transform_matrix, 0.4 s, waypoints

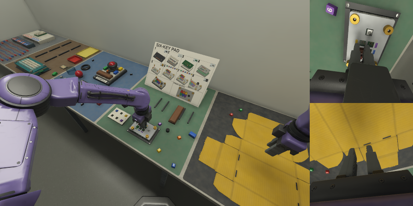R 333 -440 153, 0 0 -100, -77 64 0, 24. L 499 71 41, 0 1 -100, -86 51 0, 10. Base. Camera 129 1 638, 66 1 -75, 2 -100 0
right matrix: -0.643 -0.766 0.002 0.333 -0.766 0.643 0.002 -0.440 -0.003 0.000 -1.000 0.153; gripper: 0.024
left matrix: -0.509 -0.861 0.003 0.499 -0.861 0.509 0.006 0.071 -0.006 0.001 -1.000 0.041; gripper: 0.010
base: 0.000 0.000 0.000

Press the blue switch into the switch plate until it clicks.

left matrix: -0.509 -0.861 0.003 0.503 -0.861 0.509 0.006 0.078 -0.006 0.000 -1.000 0.058
base: 0.000 0.000 0.001
